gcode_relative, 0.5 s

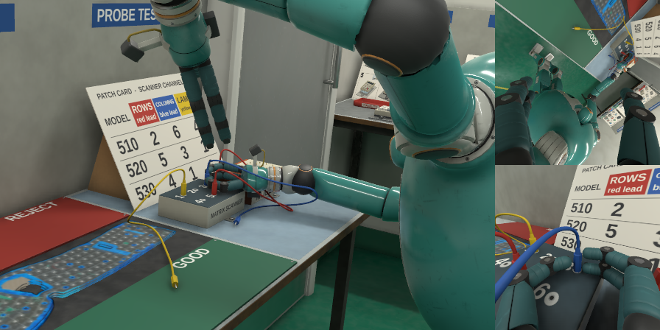R 681 -69 67, 78 63 -5, 63 -77 8, 14, tips 0 -17 130, 12 15 131, -12 14 131. L 307 421 365, 10 -56 -82, 71 -54 45, 126, tips 0 75 145, 12 -74 147, -12 -74 147. Base. Camera -291 1177 542, 55 -79 -27, -81 -58 8

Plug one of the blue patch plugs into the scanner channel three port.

T1 G91 G1 X-2.9 Y-1.9 Z0.2 A0.0 B0.0 C0.0 S22.1
T1 M100 (index) 0.0 1.6 0.0
T1 M100 (middle) 0.0 3.0 -0.2
